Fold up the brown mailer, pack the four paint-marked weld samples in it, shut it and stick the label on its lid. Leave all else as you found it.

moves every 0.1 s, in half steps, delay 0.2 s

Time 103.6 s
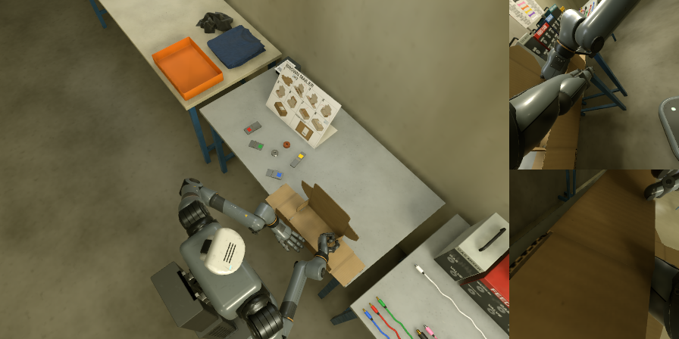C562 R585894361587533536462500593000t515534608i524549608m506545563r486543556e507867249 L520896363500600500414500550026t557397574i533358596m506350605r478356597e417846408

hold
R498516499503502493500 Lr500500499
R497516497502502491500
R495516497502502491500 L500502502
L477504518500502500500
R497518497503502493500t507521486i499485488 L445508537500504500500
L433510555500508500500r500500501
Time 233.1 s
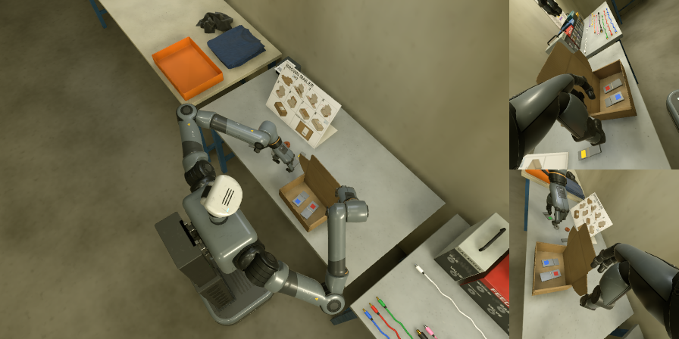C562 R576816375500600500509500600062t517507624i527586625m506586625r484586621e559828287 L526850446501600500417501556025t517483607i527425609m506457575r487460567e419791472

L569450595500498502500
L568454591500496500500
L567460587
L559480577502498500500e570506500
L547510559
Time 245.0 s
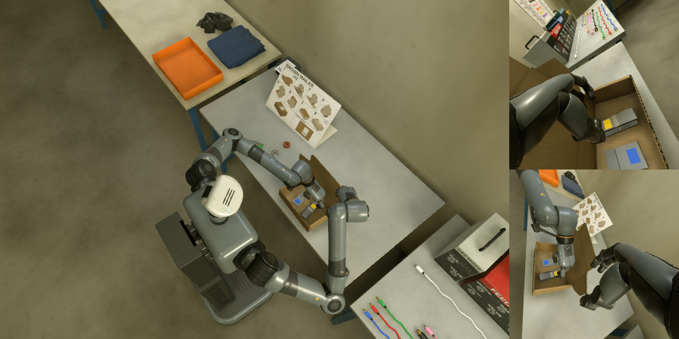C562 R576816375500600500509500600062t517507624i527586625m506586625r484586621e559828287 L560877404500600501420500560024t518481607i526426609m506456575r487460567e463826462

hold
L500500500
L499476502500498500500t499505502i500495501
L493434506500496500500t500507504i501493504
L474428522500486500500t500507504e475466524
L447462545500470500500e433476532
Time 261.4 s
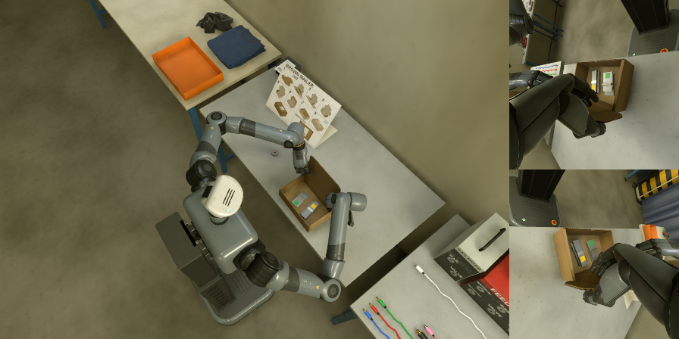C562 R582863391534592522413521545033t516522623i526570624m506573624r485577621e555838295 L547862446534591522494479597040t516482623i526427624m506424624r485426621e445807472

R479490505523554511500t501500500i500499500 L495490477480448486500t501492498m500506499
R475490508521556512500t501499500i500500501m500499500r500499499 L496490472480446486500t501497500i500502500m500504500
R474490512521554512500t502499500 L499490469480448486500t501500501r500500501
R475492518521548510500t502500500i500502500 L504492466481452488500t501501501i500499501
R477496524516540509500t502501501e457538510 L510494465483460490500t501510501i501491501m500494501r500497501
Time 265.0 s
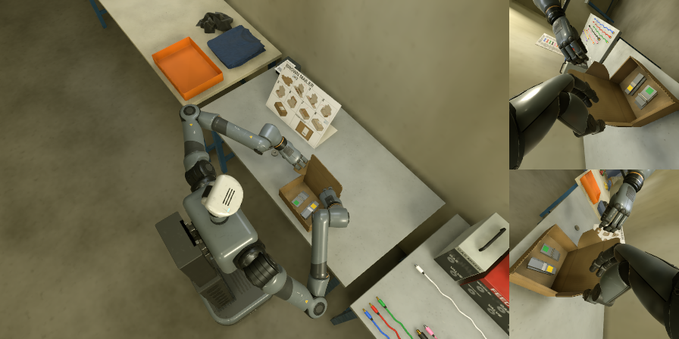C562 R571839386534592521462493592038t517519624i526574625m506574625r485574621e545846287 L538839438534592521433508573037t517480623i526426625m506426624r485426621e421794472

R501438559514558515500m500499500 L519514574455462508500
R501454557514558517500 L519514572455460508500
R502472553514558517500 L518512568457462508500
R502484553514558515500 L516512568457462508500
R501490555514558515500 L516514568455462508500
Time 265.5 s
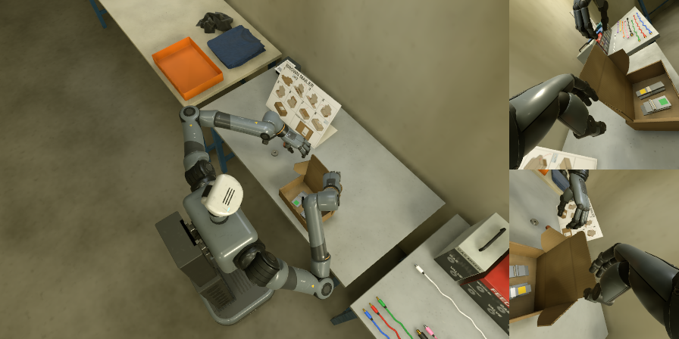C562 R571823401529594515517480596034t517522624i526572625m506572625r485572621e553842307 L543843456524597491411526537045t517484623i526422625m506422625r485422621e422798472

R501492557514560515500 L516514570455460508500
R502492555514558515500 L515514566459464508500e513512501
R502496551514554515500 L509508541474478504500
R502506543511548514500 L503502514492492502500
R500530527510532506500
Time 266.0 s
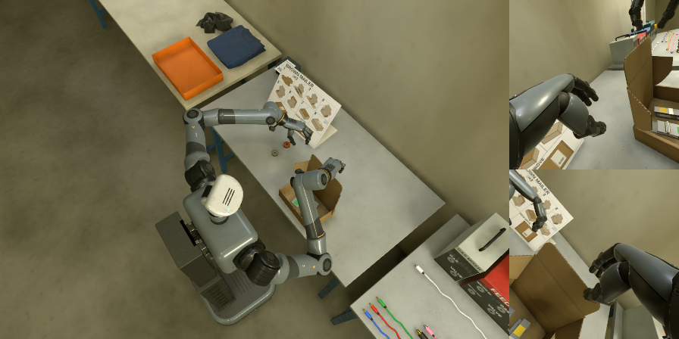C562 R572820416522597512567476570034t517522624i526572625m506572625r485572621e552839328 L547846473525589461403525495046t517484623i526422625m506422624r485422621e425802472

R499554513508516498500
R500568502506506492500
R504570499506502490500
R504570501504500493500
R503564503504498493500
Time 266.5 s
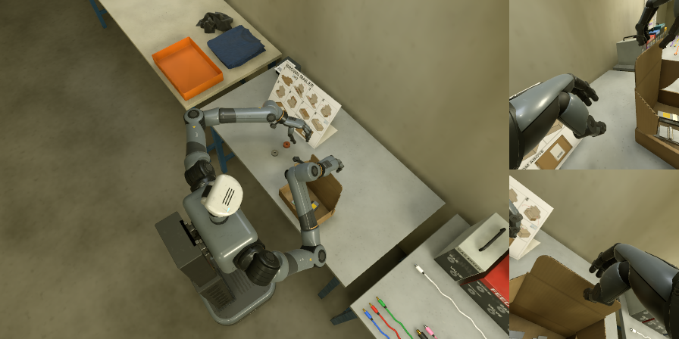C562 R572832421523596515581472552034t517522624i526572625m506572625r485572621e547845326 L547846473525588460403525493046t517484623i526422625m506422624r485422621e425802472

R500540502
R500514500
hold
hold
R498500499501500498500t500505500i499494500m500495500r500495500
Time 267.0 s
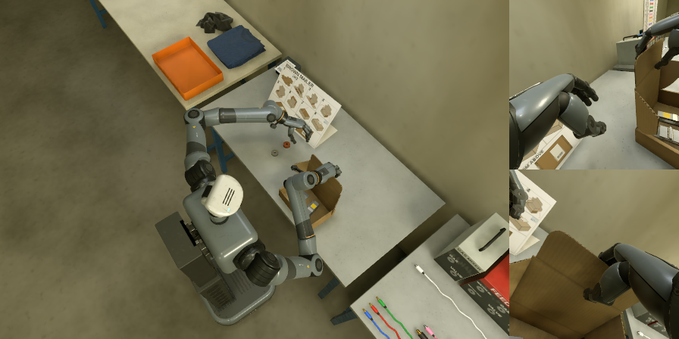C562 R573843422527595518579468552034t517522624i526572625m506572625r485572621e545849321 L547846473525588461403525493046t517484623i526422625m506422624r485422621e425802472

R495502497r501491500
R495504495501500498500t500505500i499494500m500495500r500496500
R497504497504500493500t500505500i500495500m500495500r500496500
R504504501513500478500t500504500m500495500r500497500
R510506506523500466500t500503499i500496499m500498499r500497500
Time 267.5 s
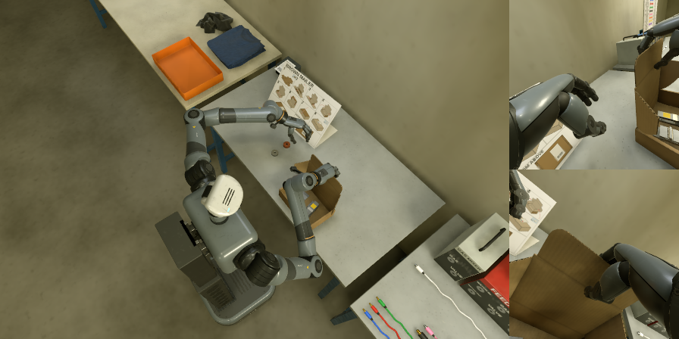C562 R572843421530593520578464551021t517527624i525565625m506566625r486566621e544849319 L547846473525588461403525493046t517484623i526422625m506422624r485422621e425802472

R512508507527500459500t501511497i499492498m500497499r501493500e498508457
R514512509527500457500t500503500i500499500m500499500r500500501e499506461
R517516510527500457500t500504499i500499500r500497500e498504466
R517522512529500456500t501510497i500497499m500499499r500497500e498502474
R517526512528498454500t501513496i499493498m500498499
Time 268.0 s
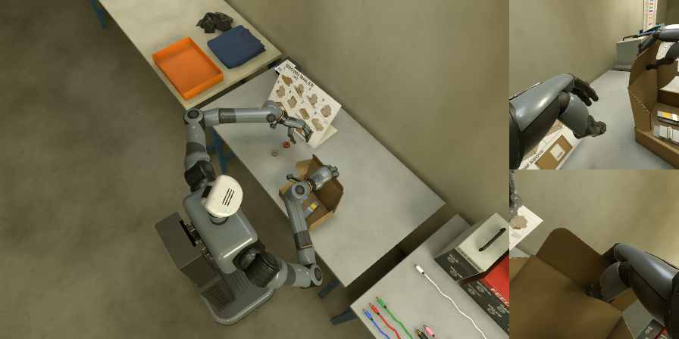C562 R576844424560570538559429538017t517529624i525562625m506562624r486561621e543851310 L547846473525588461403525493046t517484623i526422625m506422624r485422621e425802472

R519530512526498455500t501510497
R520534514527498457500t501509498
R520534516527498457500i500497499
R520534516526498455500t500503499
R520534514525498457500t500499500i500501500m500501500
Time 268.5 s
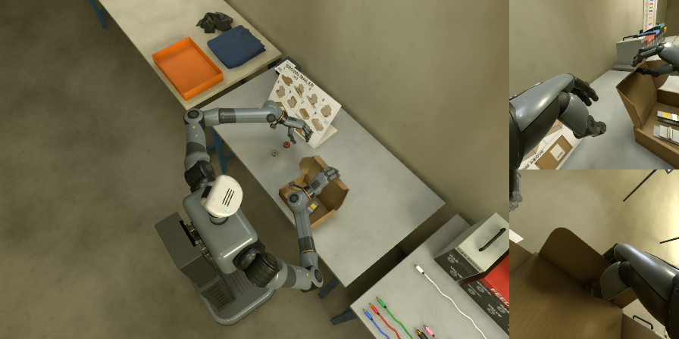C562 R581849427580530552526405516006t517536622i525558623m506560623r487557621e544851310 L547846473525588461403525493046t517484623i526422625m506422625r485422621e425802472

R512522509516498474500t500497501m500502501
R505510505i500502501
hold
hold
Rt500497501
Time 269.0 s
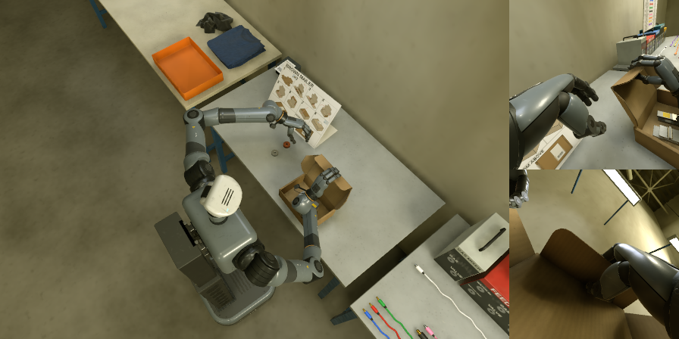C562 R583851429583507555506400503010t517535622i525561624m506562624r487557621e545849316 L546846473526588461403525493046t517484623i526422625m506422624r485422621e425802472

Rt500496501m500501500
R502506501497502503500t500497501
R497492497488502517500t500499500i500499500m500500499
R490476492479502534500i500501500m500499500r500501500e499504459 L502500500
R485464487475502541500t500499500i500502500m500501500r500502500e495506460
R483460488473502541500t500498500i500503500m500503501r500503500
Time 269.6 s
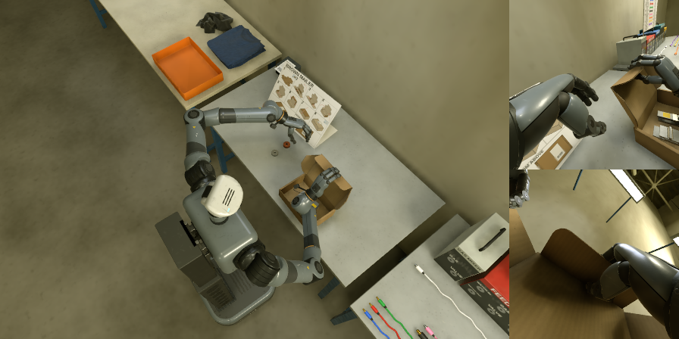C562 R583851428582518554516402509011t517534622i525561625m506563624r487557621e545850312 L547847473525588460403525493046t517484623i526422625m506422624r485422621e425802472

R478458485476500536500t500498500i500503500m500504500r500503500
R473454482479500532500t500495500i501506500m500506500r499507500
R470452478480502529500t500489500i501511500m500510500r499515500
R468454479482500529500t500483500i501512500m500511500r499512500e495504513
R464452478487500522500t500484500r499511500e502500516
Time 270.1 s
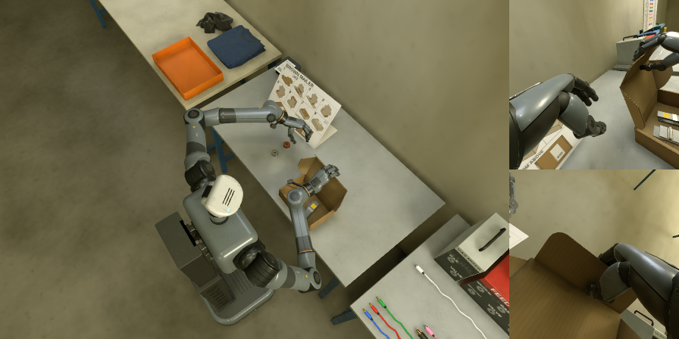C562 R576841424569557545548418531023t517528623i525567625m506568624r486563621e541853308 L547846473525588460403525493046t517484623i526422625m506422624r485422621e425802472

R461448474489500515500t500494500m500504500r499506500e500500518
R459446475492500510500t500501500e497500521
R464450476494502508500r500502500e497498523
R476468485497502505500e500498516
Re499500506
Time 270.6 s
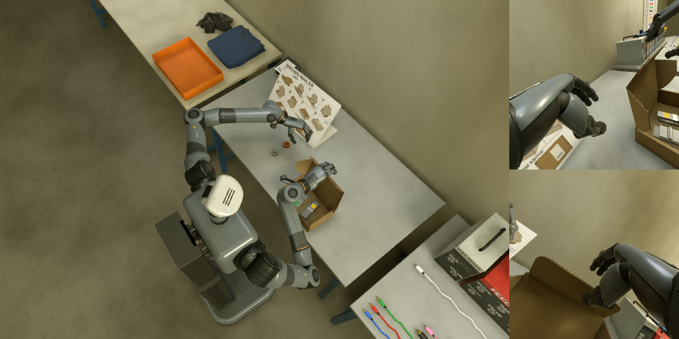C562 R566828417558572538560430539047t517514623i526578625m506577624r485577621e541853312 L547846473525588461403525493046t517484623i526422625m506422624r485422621e425802472

R500500500
hold
hold
hold
R541496474497486515500
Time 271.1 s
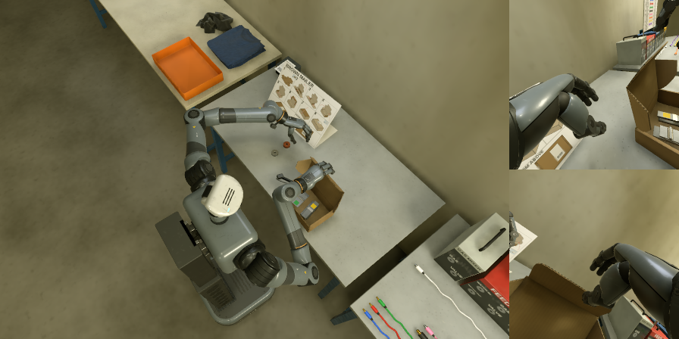C562 R564826416557573537561432540046t517515623i526578625m506578624r485578621e541853313 L547846473525588461403525493046t517484623i526422625m506422625r485422621e425802472

R582494448495470530500
R598494434494464534500 L503500497
R595498433494464534500 L504500493
R585512441496464534500e524460416 L506502490
R575530450495466532500 L510504489
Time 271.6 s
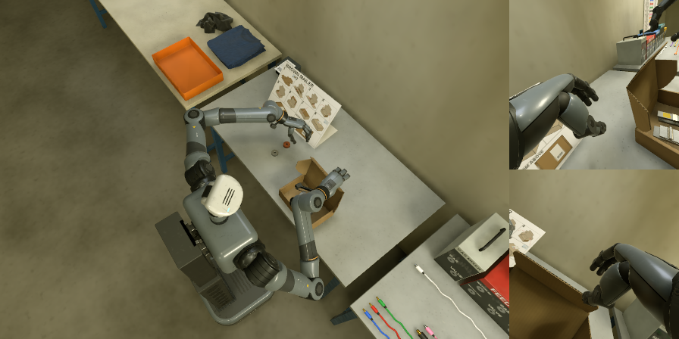C562 R582826404528585544564449558046t517515623i526578625m506578624r485578621e545849296 L547846473525588461403525493046t517484623i526422625m506422625r485422621e425802472

R568552457495466532500 L516506482499500502500
R561570461496466534500 L521508475
R555584465496468534500 L526510469499500502500
R545586473495470530500 L525514467499500502500
R517574494497478521500 L522522460
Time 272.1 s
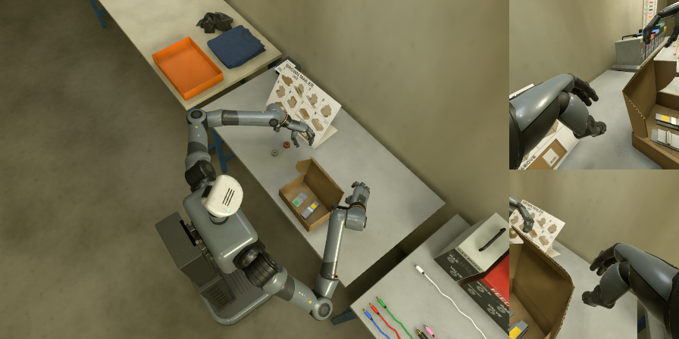C562 R597841393487590542554471579046t517515623i526578625m506578624r485578621e549839282 L552848467524588460403523493046t517484623i526422625m506422624r485422621e429804473

R489560513499486513500 L518530453
R466540522 L510526446
R454522525501498498500 L504516446501500498500
R452506523504500493500 L500506447504500493500
R453500519506500490500 L496500449507500488500
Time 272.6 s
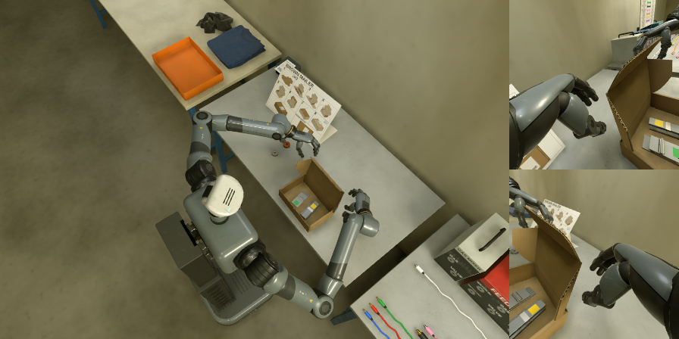C562 R594855396473588539546476585046t517515623i526578625m506578624r485578621e548842284 L556854455524588460403523493046t517484623i526422625m506422624r485422621e432807473

R454498515509500486500 L493498452509500484500
R453500509512500481500 L488500456512500481500
R451506493518500471500 L472504459518500471500
R447512475524500462500t501501501 L458510460522500462500
R445514468527500459500 L448514463525500457500t501499500
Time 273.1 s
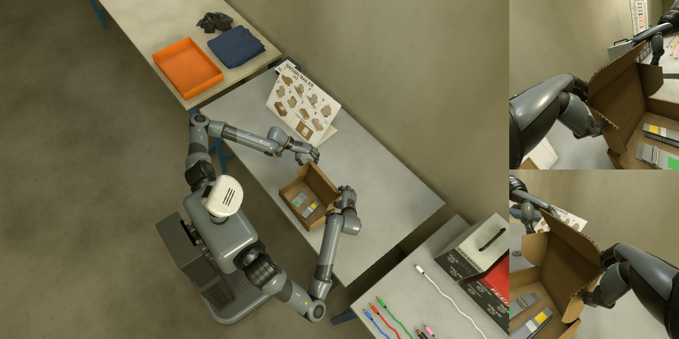C562 R582855398488587548541461582046t516515623i526578625m506578624r485578621e539848279 L554854443539587470408540497046t516485623i526422625m506422625r485422621e425814470

R445520466529500456500 L445520466528500452500
R447530467530498454500 L448528469530500452500
R450536469528498454500 L450536472528498454500
R452540472529500456500 L455540475529498456500
R460544477527500459500 L460544478527498459500t502498500
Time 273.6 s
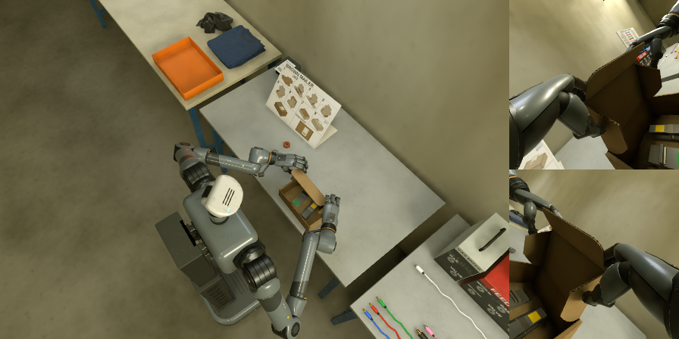C562 R569860390521569569518428567046t516516624i526578625m506578624r485578621e514851263 L541859434571569489432572512047t516485623i526422625m506422625r485422621e402843446

R467546481524500462500 L467544483524498462500
R472544484521500466500t502501499 L474544487521500466500
R479536488516498474500e519484492 L482536492516500474500t501498501
R490522494e518490498 L491520496509500486500
R498510499t502501500e508496500
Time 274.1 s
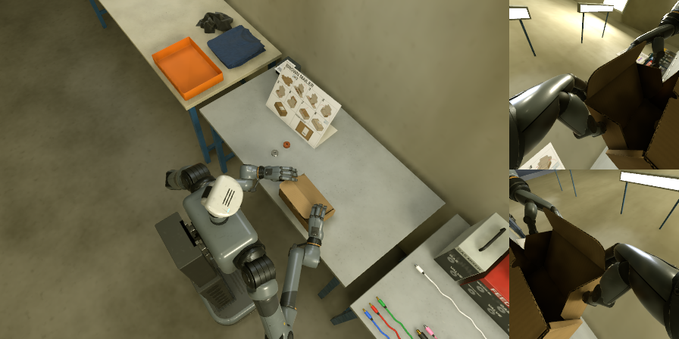C562 R561869385540543581491414550046t516515623i526578625m506578624r485578621e512846256 L533869429590543502458586529046t518484624i526422625m506422624r485422621e395854422

R498506500500500500500e502500501 Lt500499500
Re502500501
Ri500498500 L502502501
hold
R508488498t502494500i500505500m500507500r499506500 Lt500499499
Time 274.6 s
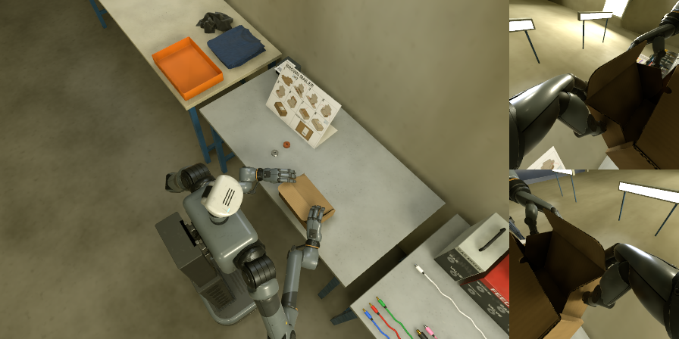C562 R561870385540541582490413548046t517515623i526579625m506578624r485578621e513845256 L533869429591542502460586530045t517484624i526422625m506422624r485422621e396854422

R519464494t502487500i501512500m500512500r499512500
R527448492498502500500t502487500i501512500 Lt500500499
R528444489t501490500i501506500
R525448492495504505500t499498500 Lt500501500
R518458498488508511500t498502500
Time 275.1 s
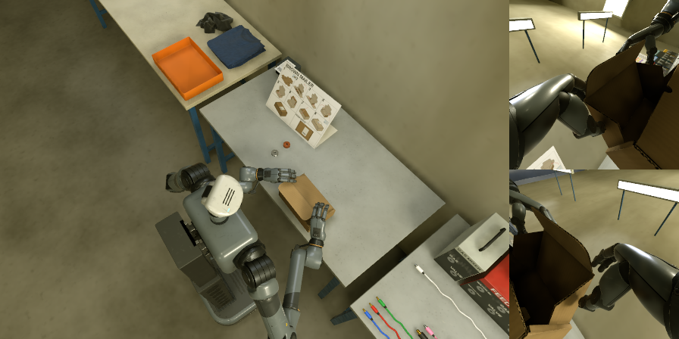C562 R566860383541542581491414549071t519502623i527590625m506589624r484589621e514843254 L533869429591541502460587530045t516484623i526421625m506422624r485422621e396854422

R507470503480512519500
R497482507471518527500 Lt501501501i500502500
R494492512467522534500
R491498514462524540500
R491502514459524542500
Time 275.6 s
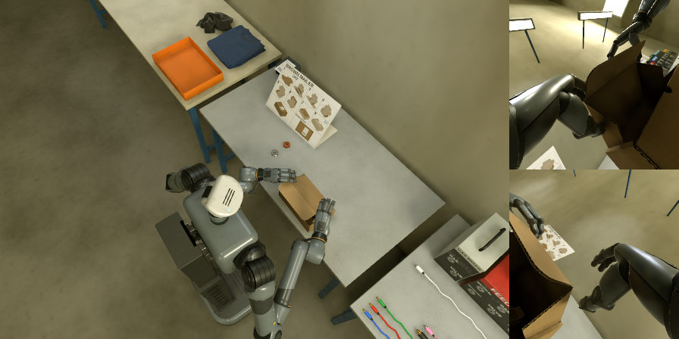C562 R567854384538565565514426566070t517503623i527590625m506590624r484590621e495858267 L533869429591541502460586530046t516485624i526422625m506422624r485422621e396854422

R491502516460524540500
R490504517460524540500e559524585
R490504517459524542500e592512571 Li500502500
R493504516458524541500e598502578 Lt502499500
R494504518458524541500e604488576
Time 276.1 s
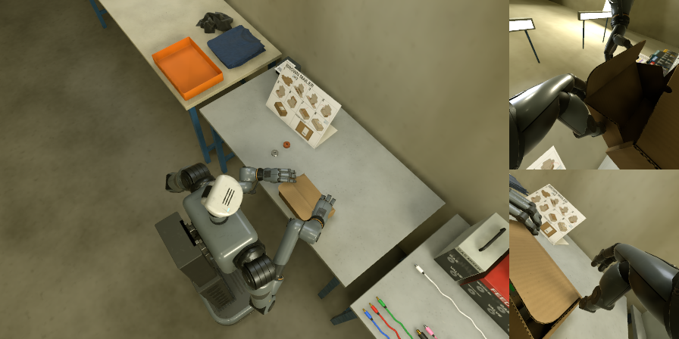C562 R564856387517594528551467579069t517503623i527590625m506590624r484590621e501868294 L533869429591542502460586530047t516485624i526422625m506422624r485422621e396854422

R490506519460522542500e607476570
R491506516460522540500e596470568
R495506513462522538500e575468567
R495504513468518532500e570464543
R495504513473514527500e607438494
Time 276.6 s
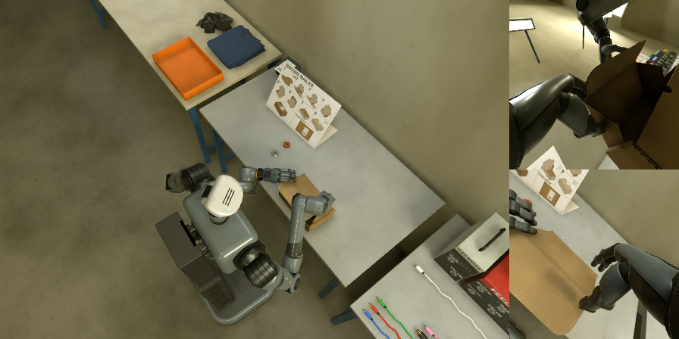C562 R561858391483598491571518568069t517503623i527590625m506590624r484590621e526862314 L533870429591542503460586530046t517485624i526422625m506422624r485422621e396854422

R494506512475514526500e625416471
R493508512473518527500e607412483
R482512519480518519500e570432502 Lt500499499i500502499
R469512526493512504500e538460504
R458514532506506488500e520476497
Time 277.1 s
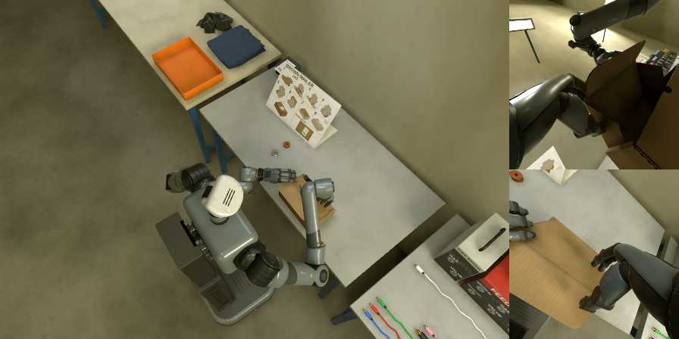C562 R557859394459587473572549549069t517503623i527590625m506590624r484590621e552843313 L533870429591542502460586530046t517485624i526422625m506422624r485422621e396854422

R450516534517502476500e519476492 Li500502500
R455518527521500468500e523472482 L500492508
R471516509521500468500e516480472 L502478526
R485512499519500475500e503494470 L517476539497506513500
R493508497 L546486539491516541500t500500501i500499500
